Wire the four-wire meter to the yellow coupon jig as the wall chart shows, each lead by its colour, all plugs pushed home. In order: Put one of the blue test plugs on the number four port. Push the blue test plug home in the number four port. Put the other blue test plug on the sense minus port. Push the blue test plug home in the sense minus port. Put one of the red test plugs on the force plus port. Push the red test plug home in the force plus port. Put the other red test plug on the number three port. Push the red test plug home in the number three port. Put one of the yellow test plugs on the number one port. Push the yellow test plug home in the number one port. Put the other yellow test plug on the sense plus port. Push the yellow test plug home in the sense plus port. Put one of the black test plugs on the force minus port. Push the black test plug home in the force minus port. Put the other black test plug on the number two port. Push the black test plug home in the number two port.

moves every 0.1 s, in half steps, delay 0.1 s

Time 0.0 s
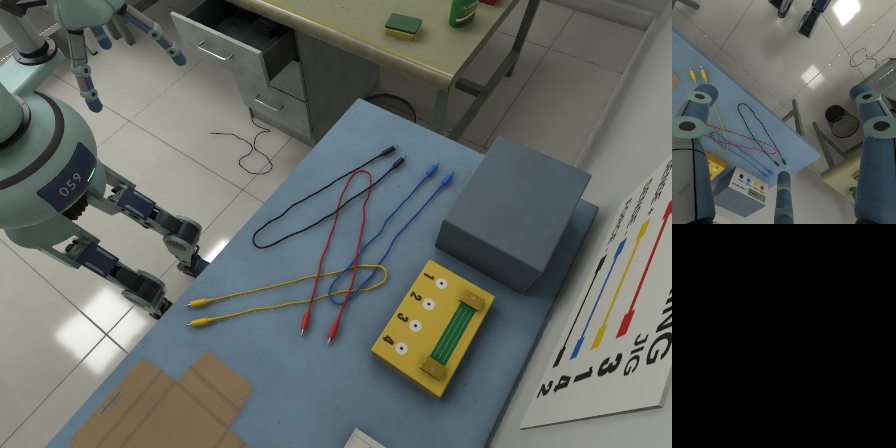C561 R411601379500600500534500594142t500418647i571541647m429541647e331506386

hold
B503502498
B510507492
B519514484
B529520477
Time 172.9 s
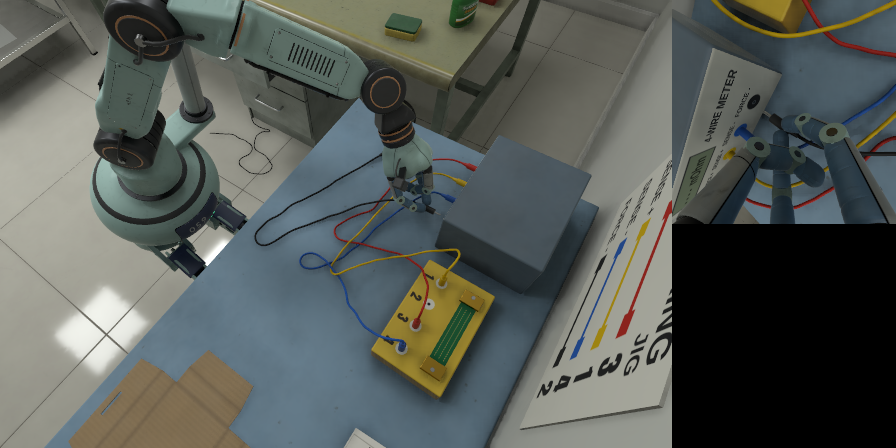C561 R531671355536586464431551551016t500529602i509500645m490501646e429583384

R513496487
hold
hold
R502500500
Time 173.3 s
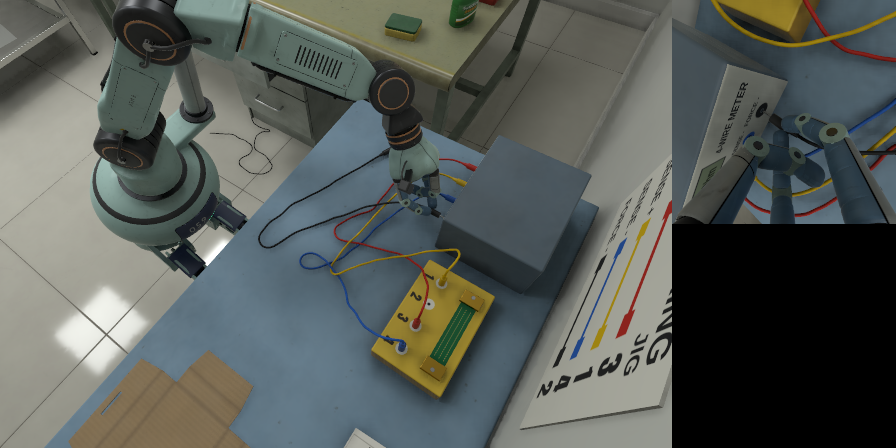C561 R534670353534586463432550554016t500529602i509500645m490501646e432585384

R504502499
R504504499
R506504499
R507502497
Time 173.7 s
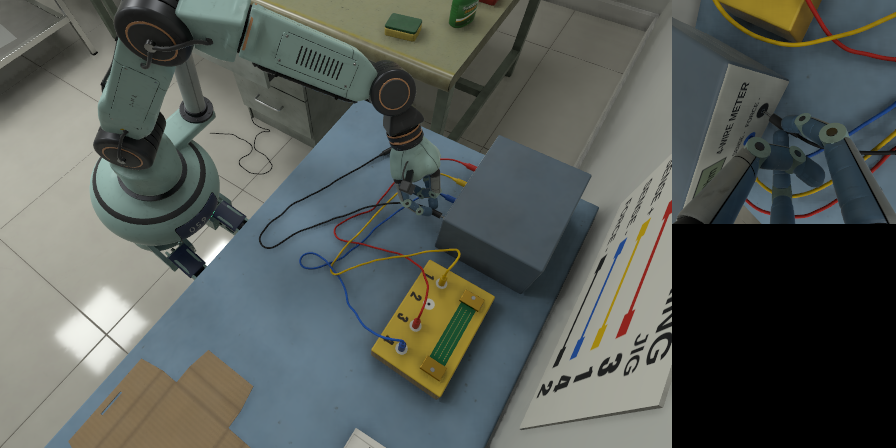C561 R534670353535586463432551554016t500529602i509500645m490501646e432585384

R505500495
R508500493
R510500494
R507500495
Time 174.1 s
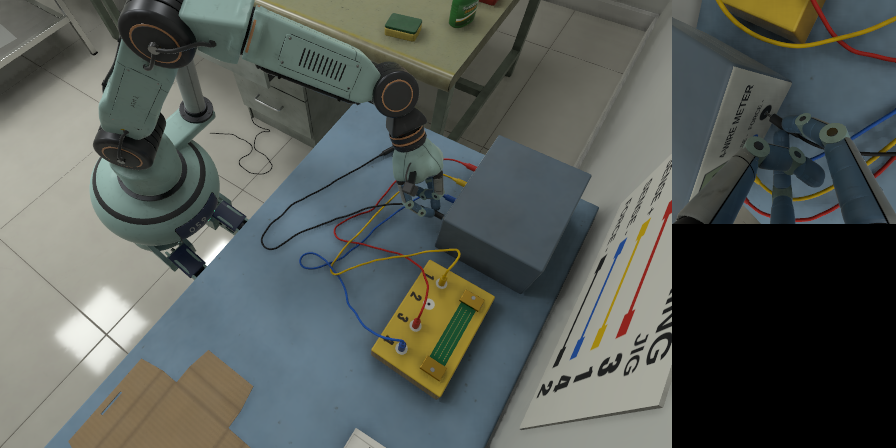C561 R536670352535586463432550554016t500529602i510501645m491503646e433586384

R505498497
hold
hold
Rt500499499i506504500m493504500
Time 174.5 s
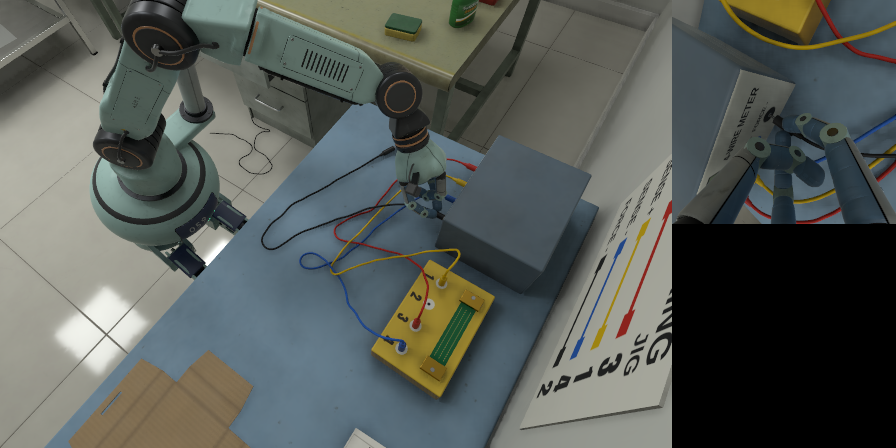C561 R536670351534586463432550554016t500529602i510501645m491504646e434587383

Ri508505499m492505499
Ri508505499m492505499
Ri508506500m493504500
Rt500500501i503504502m498502501
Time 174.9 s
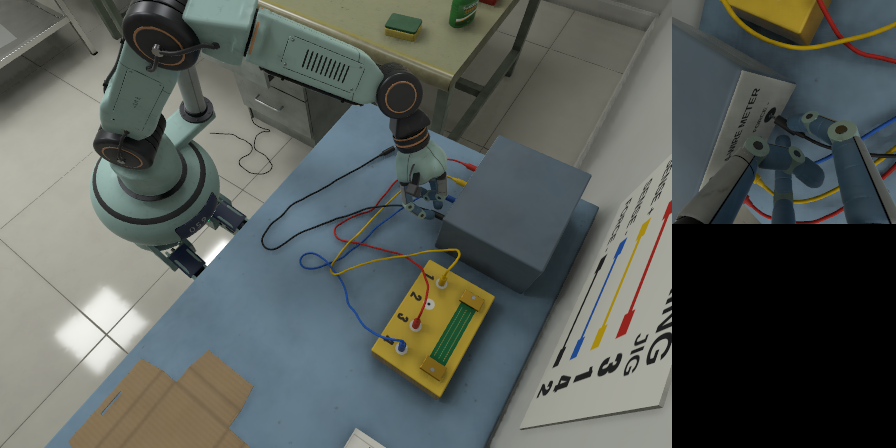C561 R537670351535586463432551554024t500528601i516505644m485508645e434587383

Ri500503502
Ri498501502m501500501
Rm501500501
Rt500500501
hold
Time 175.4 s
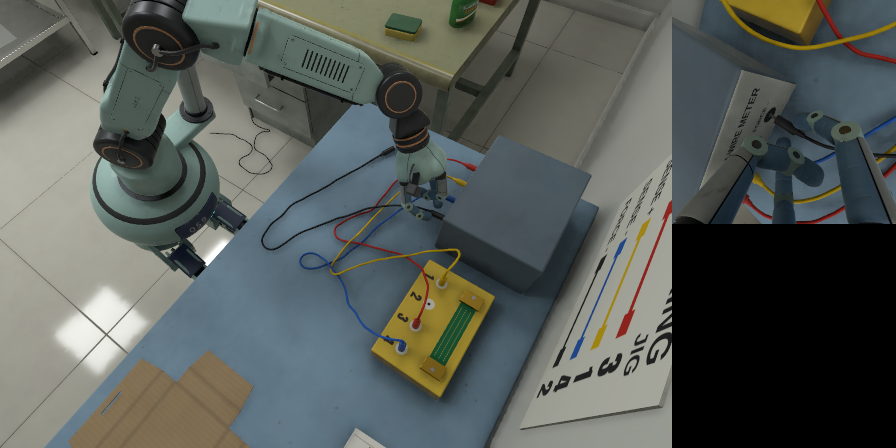C561 R537670351535586463432551554028t500528602i517509646m483510647e434587383

Rm501500500
hold
R498502500500500498500
R491506502500494484500
R483508502500490471500
R477510503502488466500
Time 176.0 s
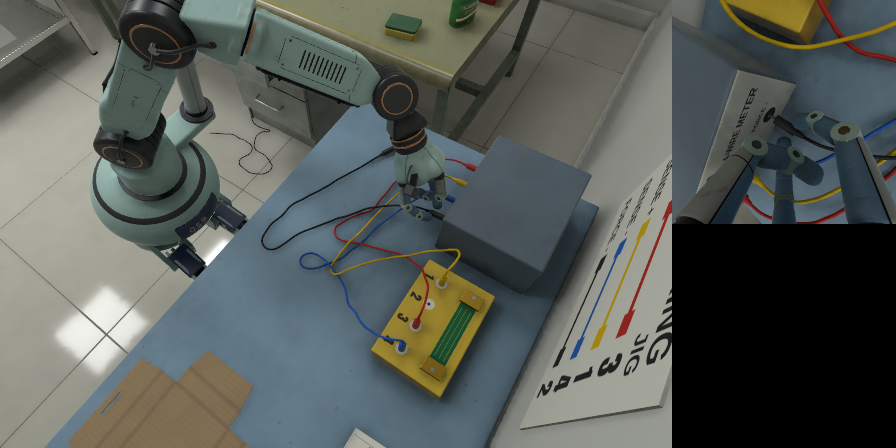C561 R536671351539584463434554552028t500528603i517509646m483510647e432585383

R480510506502488466500
R488508508500492480500
hold
hold
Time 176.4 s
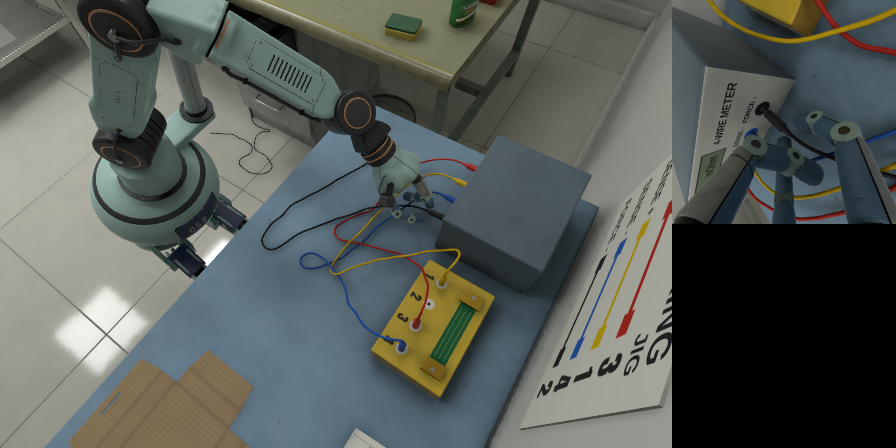C561 R533672353560573467444567548028t500528603i517509646m484510647e423580383

hold
Ri492496500m508495500
Ri490495500m510494500
Ri490495499m510494499
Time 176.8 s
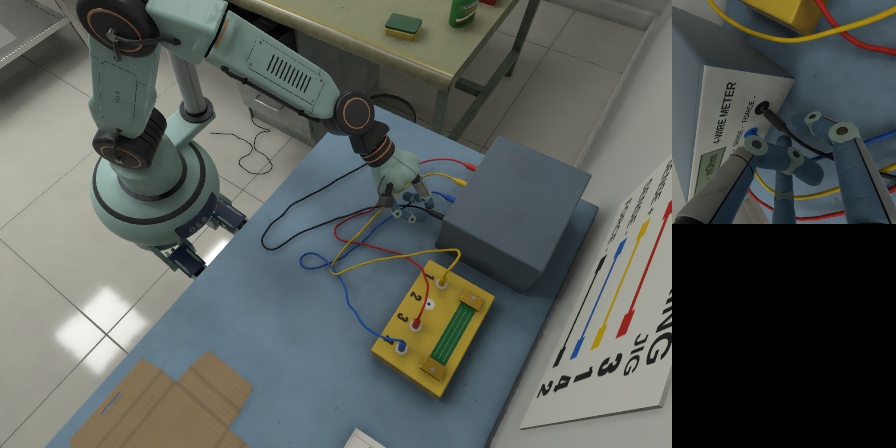C561 R533672353560573467444567548023t500528603i514508647m487508647e423580383

hold
Ri492496497m507496496
Ri489495495m511495494
Rt500500499i485493493m513493492
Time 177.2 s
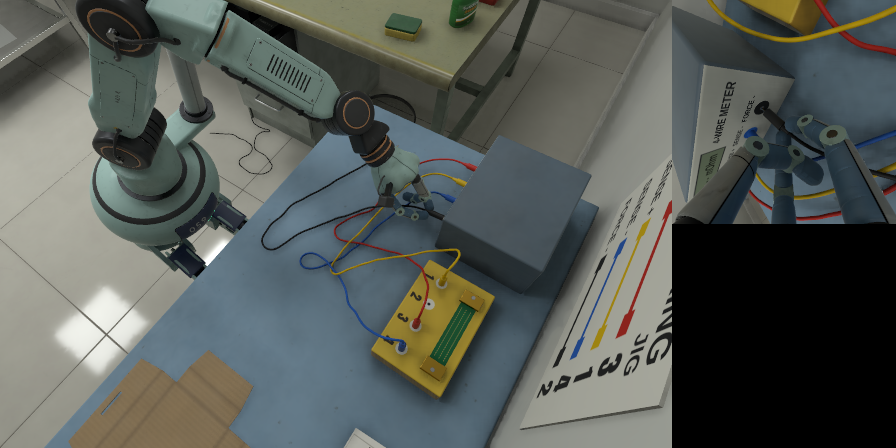C561 R533672353560573467443567548016t500528603i509504647m491504647e423580383

Rt500500498i483494491m516493490
Ri481494489m519494489
Ri481496488m520496488
hold
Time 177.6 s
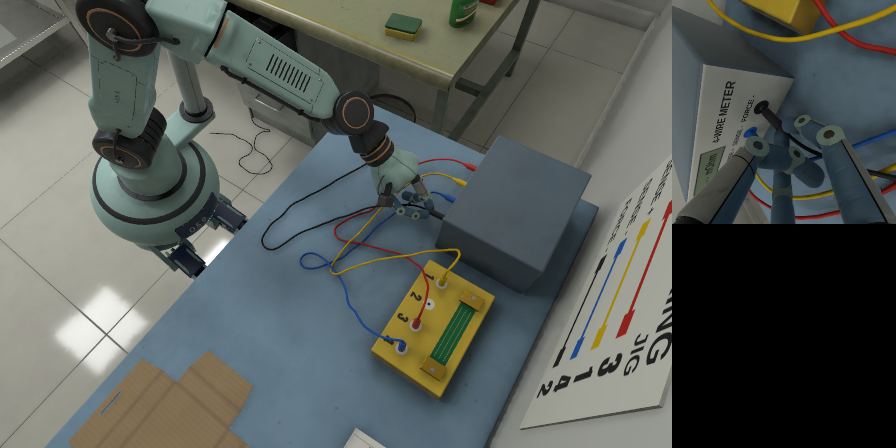C561 R532672353560573467443567548014t500528601i508502646m491502646e423580383

hold
Rt500500502i507504500m492504500
Ri508505500
Ri508505499m492505499
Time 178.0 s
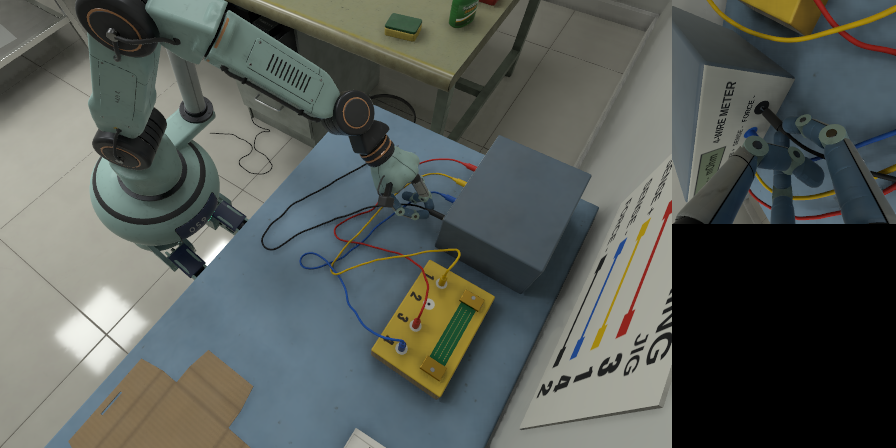C561 R533672353560573467444567548016t500528602i510503645m489503645e423580383

Rt500500498i507504500m493504500
Ri501502501m499502501
Ri498501501m502501501
Ri497500501m504500501
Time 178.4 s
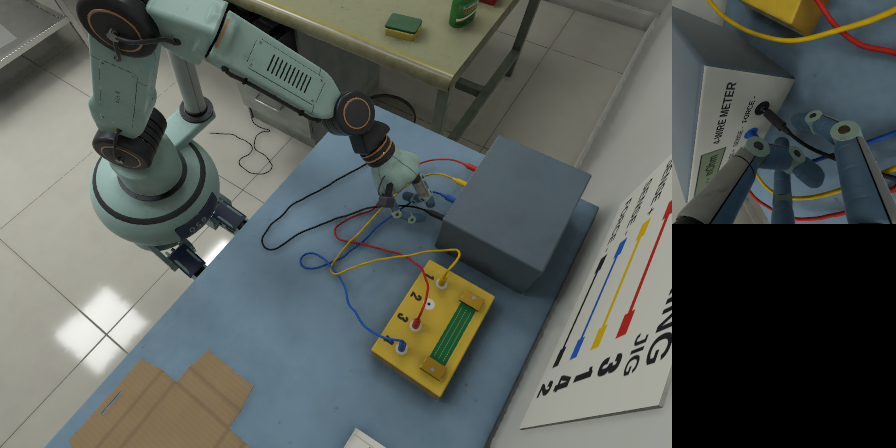C561 R533672353560573467444567548027t500528601i516508646m483507646e423580383

hold
Rt500500501
hold
Rt500500502
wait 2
R500498502502500498500
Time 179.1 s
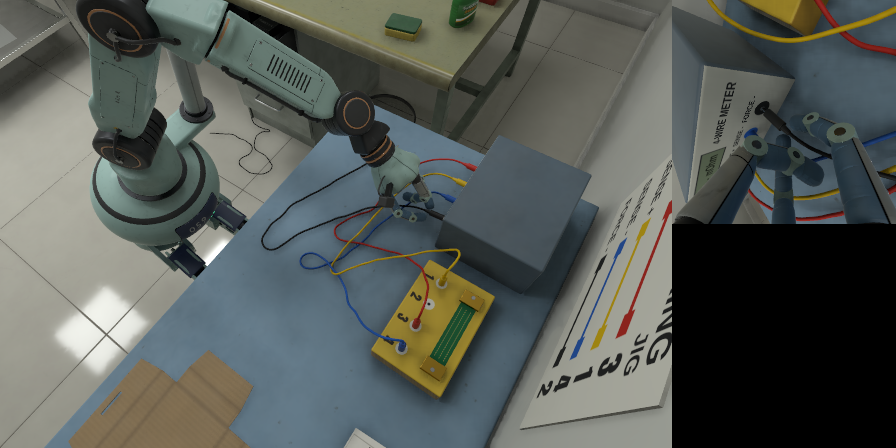C561 R533672353560573467444567548023t500528602i514507646m486507646e423580383

R502496502
hold
hold
hold
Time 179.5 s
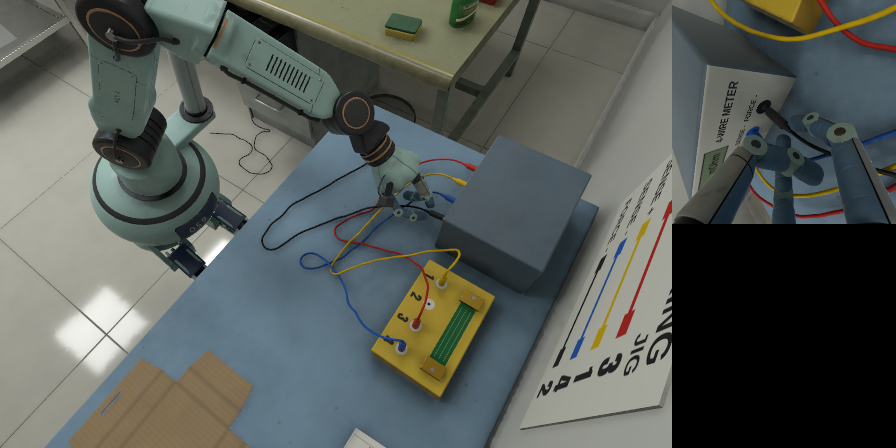C561 R533672353560573468444567549023t500528603i514507646m486507646e423580383

hold
Ri491496499m509496499
hold
hold
Ri493496498m506497498
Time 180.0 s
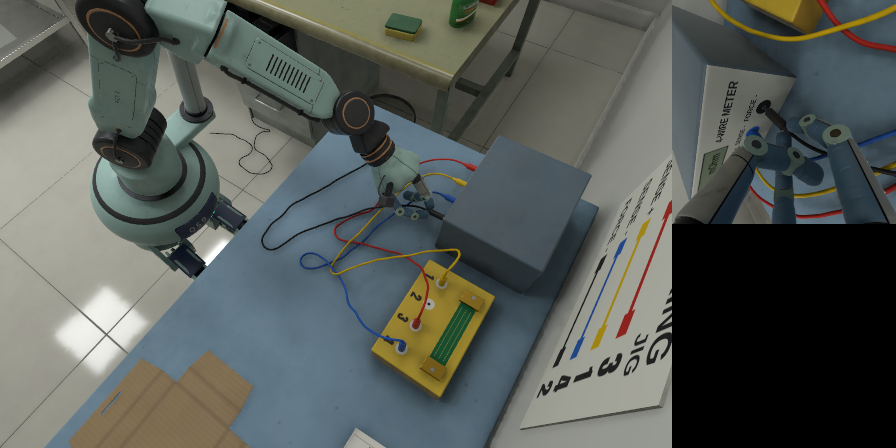C561 R533672353560573468444567548017t500528603i510505647m491505646e423580383

Ri489494496m510495497
Rt500500499i486493493m513494494
Ri483492491m516493492
Ri482493489m518494489
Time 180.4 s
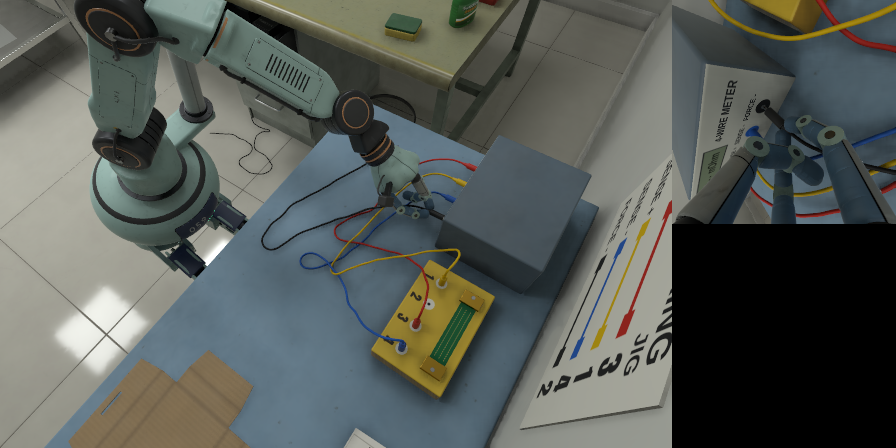C561 R533672353560573468444567548015t500528602i509504648m491503648e423580383

Ri481495489
hold
hold
hold
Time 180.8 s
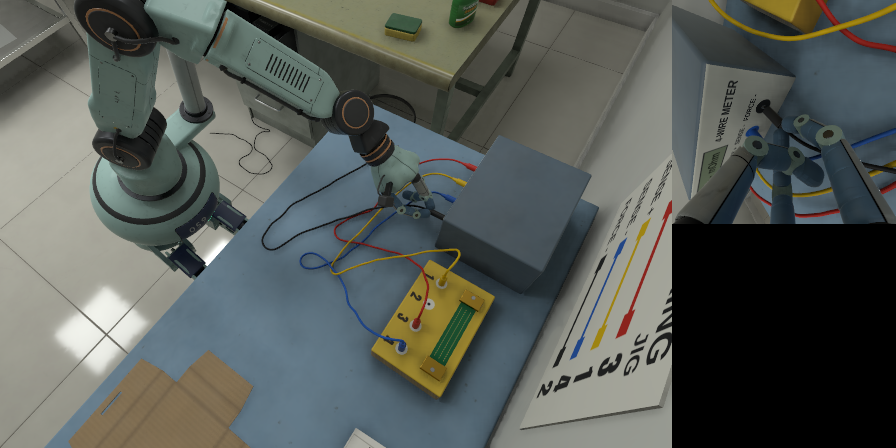C561 R533672353560573468444567548013t500528602i508501647m492501647e423580383

R510502494
R516502491
R518500492
R519500490t500500498i497500497m504501498
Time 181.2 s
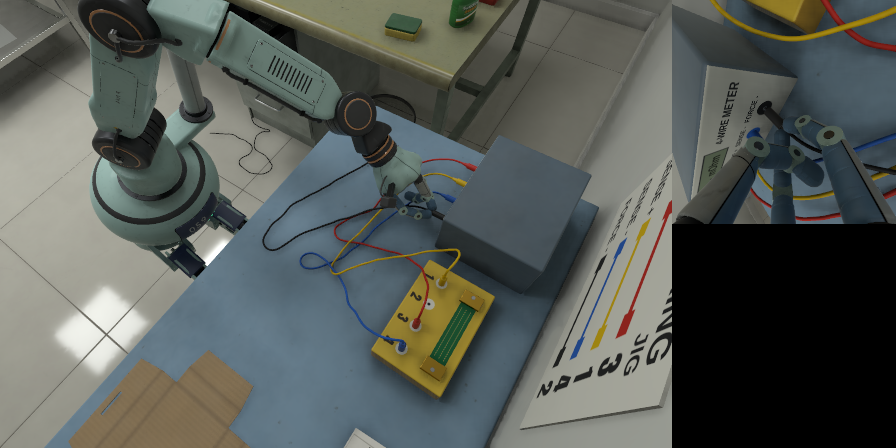C561 R534672353560573468444567549013t500528602i508503647m492502646e424580383

R517502489t500500499i494499496m505502497
R515502489i491497494m507500496
R514504491t500500501i487492492m509496495
R514504493t500500502i486488491m512492495
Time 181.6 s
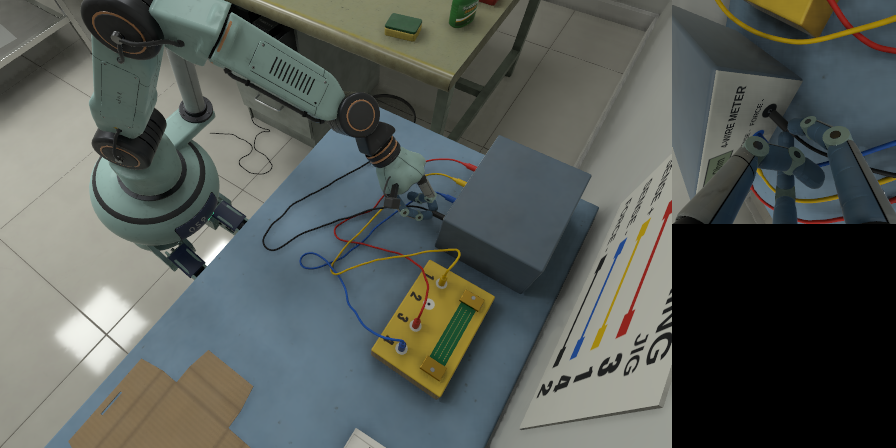C561 R535671352560573468444567549018t500528601i509509646m492508646e425581382

Ri488486492m509490496
hold
hold
hold
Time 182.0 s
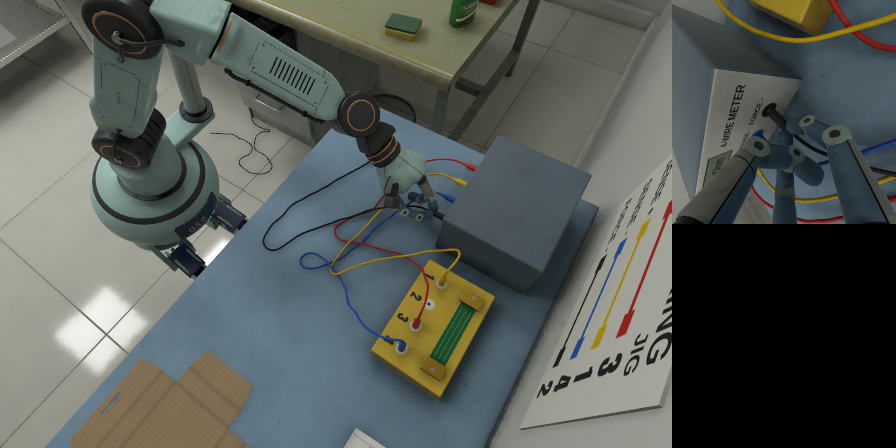C561 R535672352560574468444567549016t500528603i509506646m493506646e425581382

R512502490
R512500490
hold
hold
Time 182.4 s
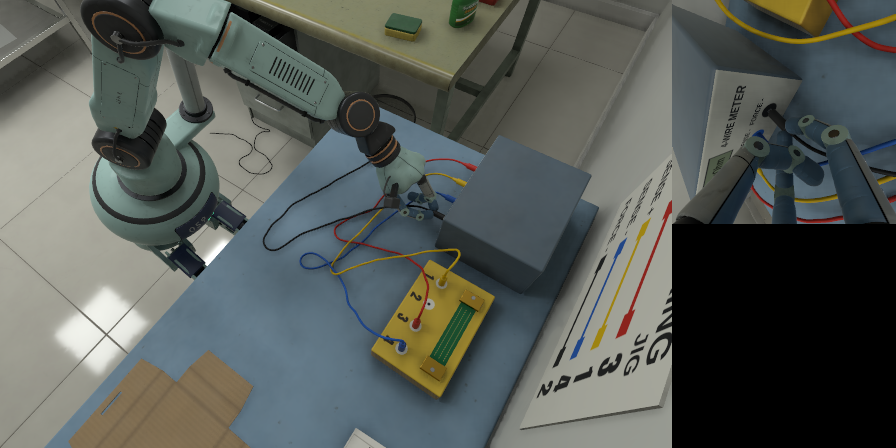C561 R535671352560574468444567549015t500528602i509504646m492504646e425581382

hold
hold
Ri508505500m491505500
Ri508505499m492505499
Ri508504499m492505499
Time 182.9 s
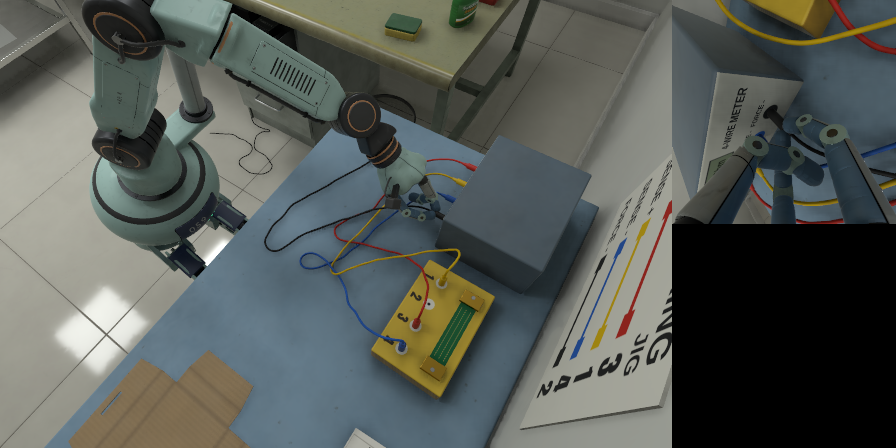C561 R536671351560573468444567549015t500528603i509503645m491504646e425581382

Rt500500498i509504498m491505500
Ri505503501m497502501
Ri501502502m500501501
Ri498501503
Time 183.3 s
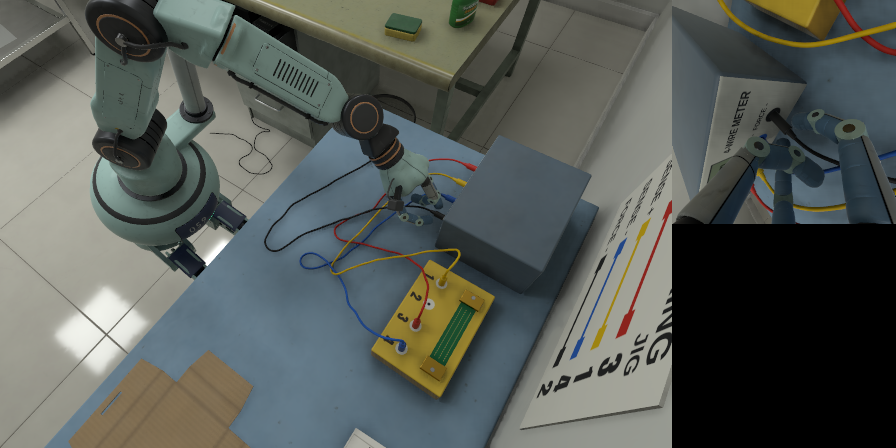C561 R537672351560573468444567548030t500528601i519508643m481510646e426581382

hold
Rt500500501i498500501
hold
Rt500500501
Rt500500501
